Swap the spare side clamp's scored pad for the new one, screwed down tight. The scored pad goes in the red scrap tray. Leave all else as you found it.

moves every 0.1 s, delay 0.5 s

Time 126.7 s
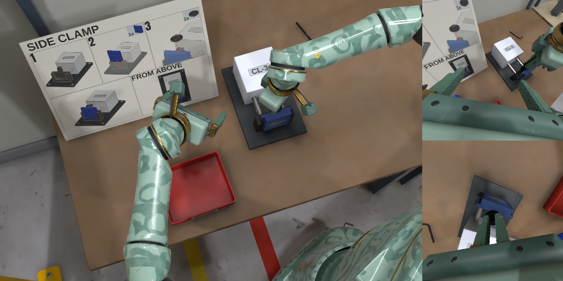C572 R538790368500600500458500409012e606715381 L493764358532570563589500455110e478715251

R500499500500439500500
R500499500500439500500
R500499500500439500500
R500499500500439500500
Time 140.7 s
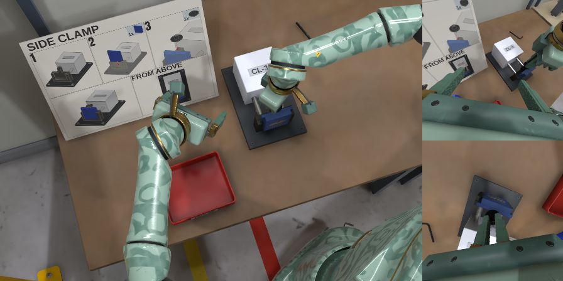C572 R538789368501600500459500409012e606714381 L493764358532570563589500455110e478715251

R500499500500439500500
R500499500500440500500
R500499500500439500500
R500499500500439500500
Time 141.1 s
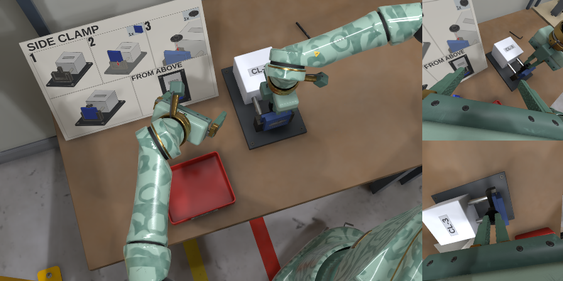C572 R537789368500600500546500411012e605712380 L493764358532570563589500455110e478715251

R500499500500439500500
R500500500500444500500
R500500500500465500500
R500499500500487500500
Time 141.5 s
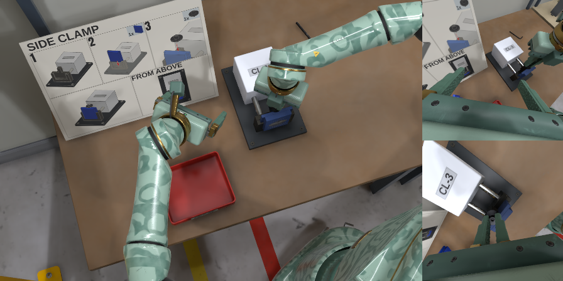C572 R538789368500600500598500481012e605710379 L493764358532570563589500455110e478715251

hold
hold
R500497500500500500500
R500494500
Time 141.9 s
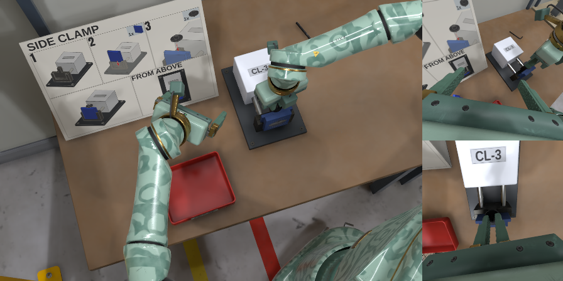C572 R538789368500600500580500560012e604708379 L493764358532570563589500455110e478715251

R501489500
R503486500500500501500 L502500500500499500494
R511486505501500505500 L508502500499497500500
R521487511503500509500 L515505501498494500500
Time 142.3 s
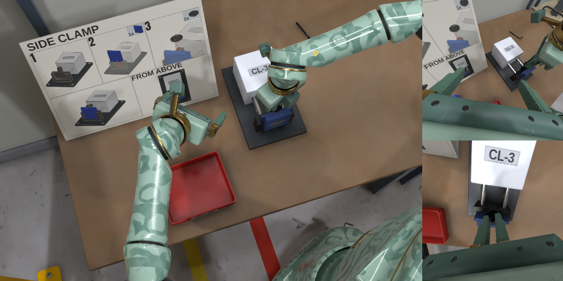C572 R538788368500600500577500564012e604708379 L493764358532570563589500455110e478715251

R534490518504500514500 L528510503496488501500
R542492522505500517500 L538514503494483501500
R545493522506500518500 L542515503494481501500e513472523
R542493521505500517500 L541515502495481500500e514482526
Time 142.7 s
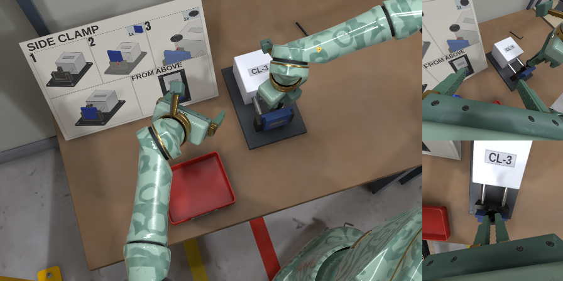C572 R539783369497600501577502564012e608705380 L494765358531571563590499456104e478714251

R540494520505500516500 L542517502496479500500
R542493521506500517500 L545519503496477500500
R540493520505500516500 L547518504498476501500
R531495514504500512500 L547516504499477501500
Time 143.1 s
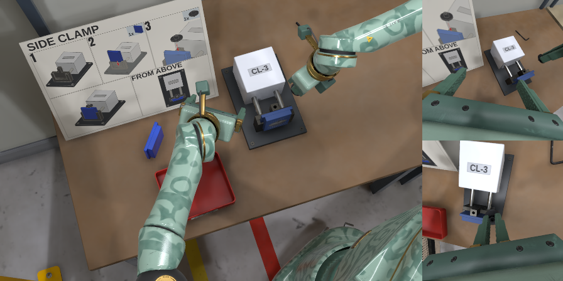C572 R555780378474596508575515564012e636703388 L508770359516576563597499477104e482705258

R518497508502501507500 L539514502500480501500
R506499503501501503500 L527510501500486501500
L515506500500492501500
R500499500 L507502500
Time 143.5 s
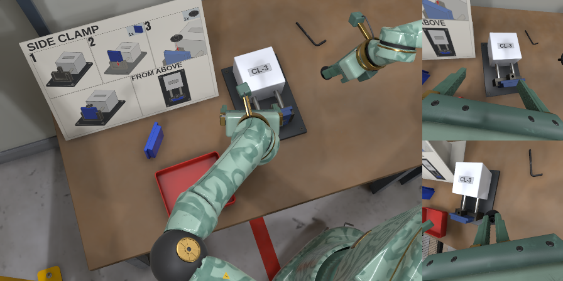C572 R572777386451586515569529566012e669711385 L527778361495579561600499509104e490704273

L502500500500499500500
hold
hold
hold
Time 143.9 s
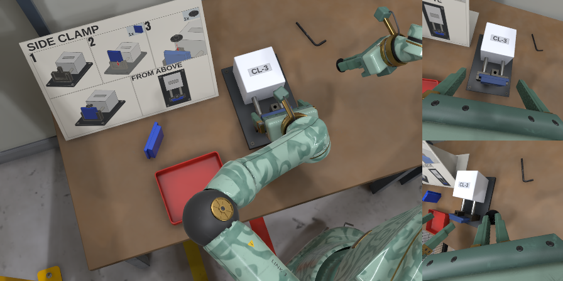C572 R577776388445582517568532566012e677714382 L539782361481579559595500530104e500707286

R500500499 L499500499
hold
L499500499
hold
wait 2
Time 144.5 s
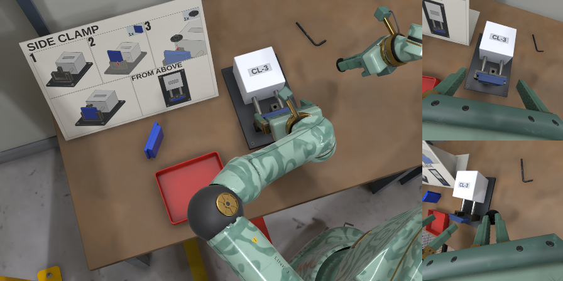C572 R577776389445582517568532566012e677714382 L540782362481579559595500531104e501707287

L500508503
L499518506500501500500
L499525508e504518507
L498527509500501500500e505518507
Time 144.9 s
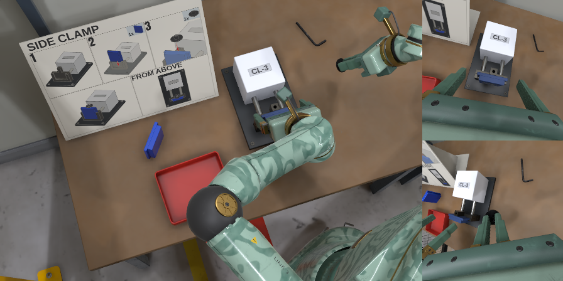C572 R577776388445582517568532566012e677714382 L539782361481579559595500531104e501707287

L498523507
L499516505
L499508502
hold
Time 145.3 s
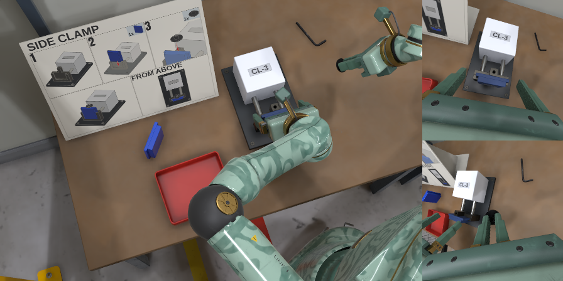C572 R577776389445582517568532566012e677714382 L539789364481579559595500530104e501712289

hold
L500499500500500500460
L500499500500500500460
L500500500500500500460
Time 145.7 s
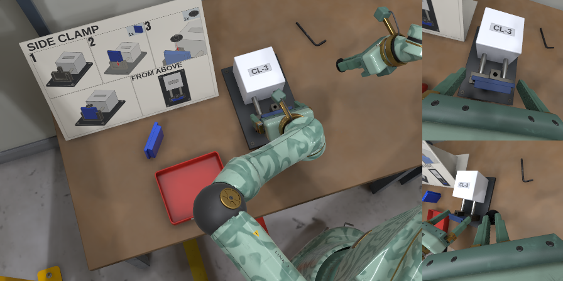C572 R577776389445582517568532566012e677714382 L538797366482579559595500530104e503717290

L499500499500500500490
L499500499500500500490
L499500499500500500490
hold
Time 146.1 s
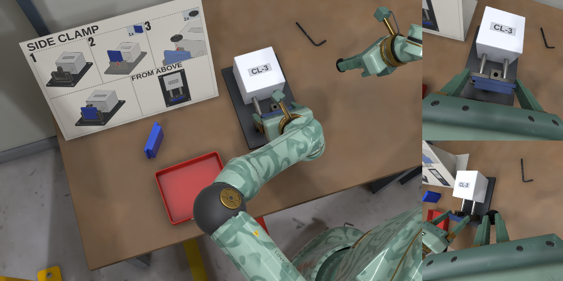C572 R577776389445582517568532566012e677714382 L539797366482579559595500530079e503717290

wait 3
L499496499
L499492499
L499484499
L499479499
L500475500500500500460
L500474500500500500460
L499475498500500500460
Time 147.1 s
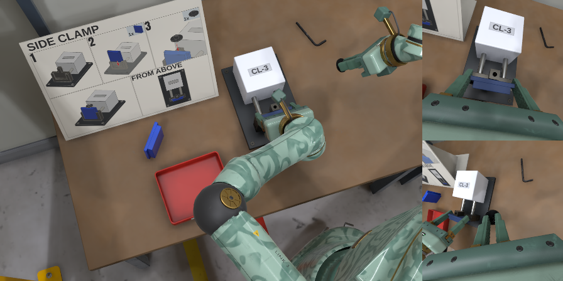C572 R577776389445582517568532566012e677714382 L539796366482579559596500530079e503716290

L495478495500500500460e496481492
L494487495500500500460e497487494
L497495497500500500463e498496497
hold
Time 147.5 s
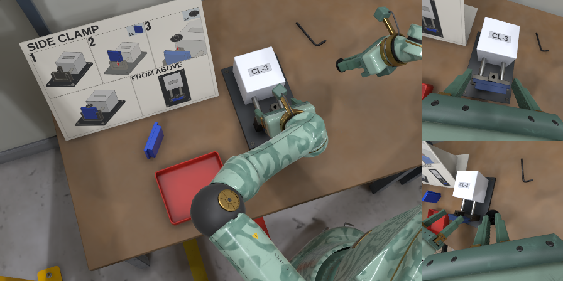C572 R577776388445582517568532566012e677714382 L538787366482579559595500530074e502710288

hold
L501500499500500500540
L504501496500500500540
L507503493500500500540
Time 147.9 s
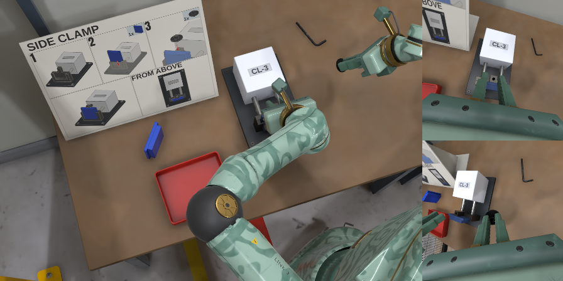C572 R577776388445582517568532566012e677714382 L536780365482579559595500530000e500705286

L509505491500500500540
L509505491500500500540
L506503494500500500536
hold
